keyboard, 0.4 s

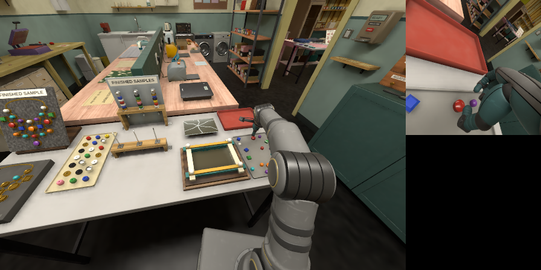R 273 477 538, -1 100 0, 50 0 87, 18, tips 14 18 91, 14 60 91, 6 36 62. Base. Head 8 42. Camera 528, 0 68 74, 100 0 0

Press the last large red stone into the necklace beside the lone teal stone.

> d6 f18 w1 e8
